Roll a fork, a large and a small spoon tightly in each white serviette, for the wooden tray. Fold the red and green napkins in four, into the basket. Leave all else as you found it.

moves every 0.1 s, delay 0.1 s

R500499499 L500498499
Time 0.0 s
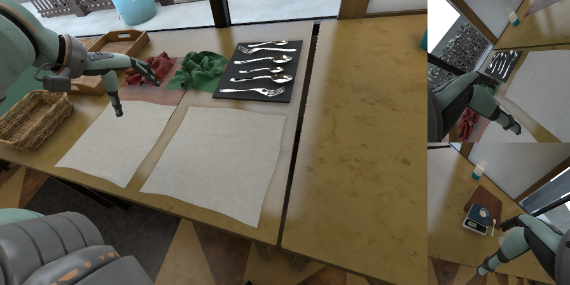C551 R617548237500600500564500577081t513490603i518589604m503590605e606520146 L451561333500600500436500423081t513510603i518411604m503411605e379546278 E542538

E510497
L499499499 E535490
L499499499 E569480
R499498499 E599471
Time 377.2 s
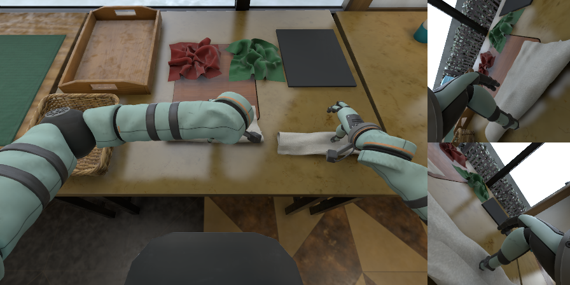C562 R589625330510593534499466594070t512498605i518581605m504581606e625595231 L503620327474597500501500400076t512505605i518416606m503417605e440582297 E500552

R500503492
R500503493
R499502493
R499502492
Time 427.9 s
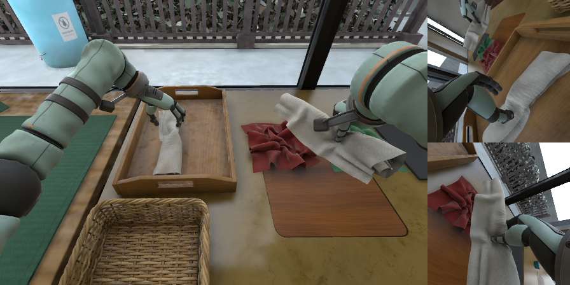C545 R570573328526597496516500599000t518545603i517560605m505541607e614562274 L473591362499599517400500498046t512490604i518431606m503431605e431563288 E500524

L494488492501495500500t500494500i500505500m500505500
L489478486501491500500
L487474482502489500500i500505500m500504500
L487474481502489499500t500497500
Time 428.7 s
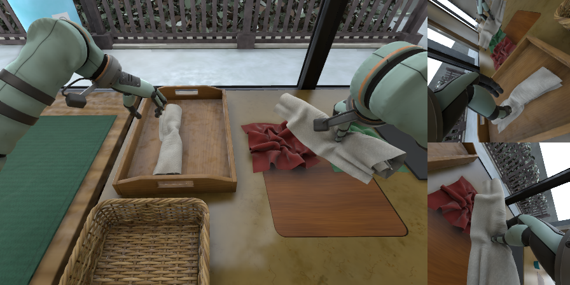C545 R570573328526597496516500599000t518545603i517560605m505541607e614562274 L464574349494598520405501467032t513482604i518439605m503438605e409561279 E500524

L490493471497483497500
L490494470496482497500
L490493470496482497500
L490493471496482497500
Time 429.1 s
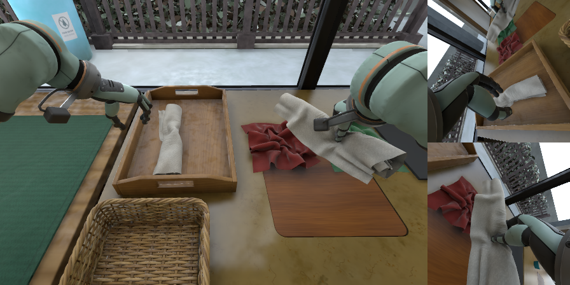C545 R570573328526597496516500599000t518545603i517560605m505541607e614562274 L460571336493599514418502443034t513484604i518437605m503437605e397559271 E500524

L490493471496483497500
L491493470497483497500
L491493470497482497500
L490492471496482497500
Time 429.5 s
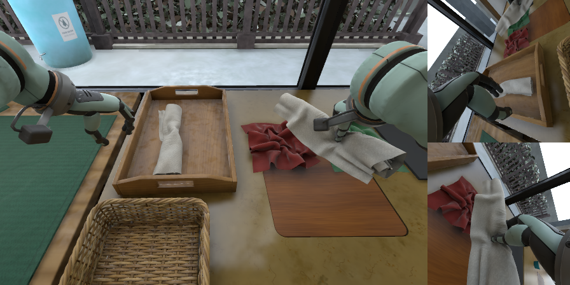C545 R570573328526597496516500599000t518545603i517560605m505541607e614562274 L456569323495600508436503423034t513484604i518437605m503437605e388552261 E500524

L490492471496483497500
L490493471496483497500
L490493471497482497500
L491493472497483497500
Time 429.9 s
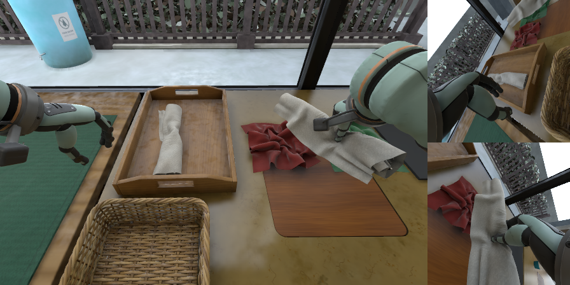C545 R570573328526597496516500599000t518545603i517560605m505541607e614562274 L452567310498600502459502409034t513484604i518437605m503438605e381543251 E500524

L495495482497490498500
hold
hold
L500499500500500500500
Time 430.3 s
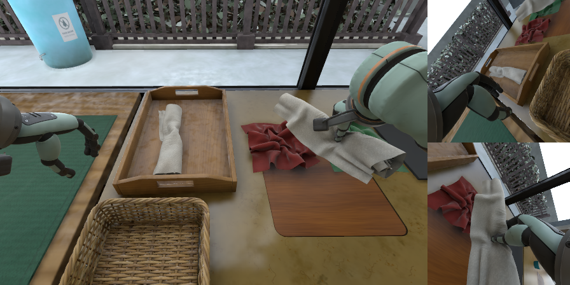C545 R570573328526597496516500599000t518545603i517560605m505541607e614562274 L451566306500600500468500405034t513484604i518437605m503438605e380540248 E500524

hold
hold
hold
hold
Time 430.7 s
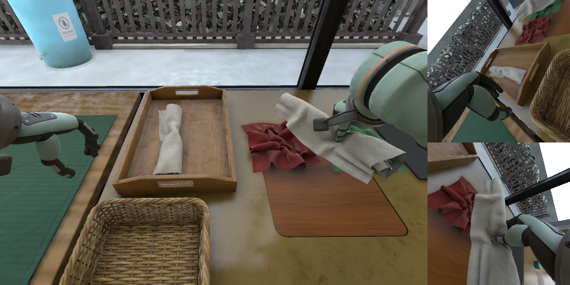C545 R570573328526597496516500599000t518545603i517560605m505541607e614562274 L451566306500600500468500405034t513484604i518437605m503438605e380540248 E500524

B500501501
B501505510
B501512526
L497499499 B502520543
B502525555
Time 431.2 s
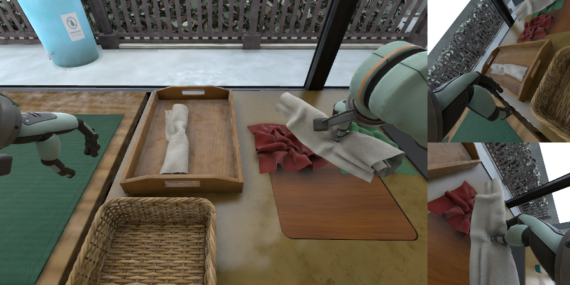C545 R570573328525597496516500599000t518545603i517560605m504541607e609562277 L450565306500600500468500405034t513484604i518437605m503438605e376540245 E500524

B502528561
B502528560
B502524552
B501517538
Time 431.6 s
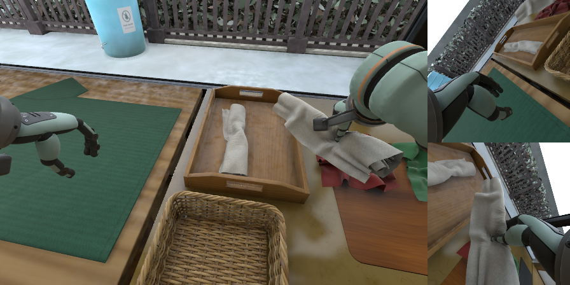C545 R571573328526596496516500599000t518545603i517560605m505541607e612562276 L451566306501600500468500405034t513484604i518437605m503438605e379539245 E500524

B501509521
hold
hold
hold
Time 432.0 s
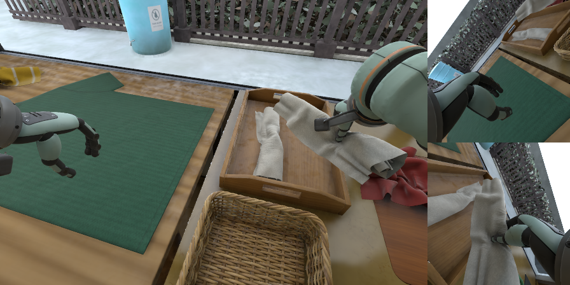C545 R571573328526597496516500599000t518545603i517560605m505541607e615562274 L451566306500600500468500405034t513484604i518437605m503438605e381540248 E500524

hold
hold
hold
hold
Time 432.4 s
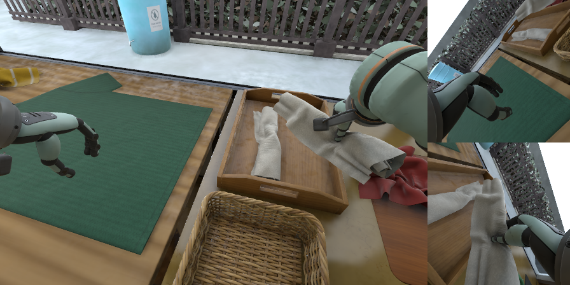C545 R570573328526597496516500599000t518545603i517560605m505541607e614562274 L451566306500600500468500405034t513484604i518437605m503438605e380540248 E500524

R502499503500507500500
R503499507500514500500e498478506
R503499509500516500500e498472506
R504499509500517500500e495474507
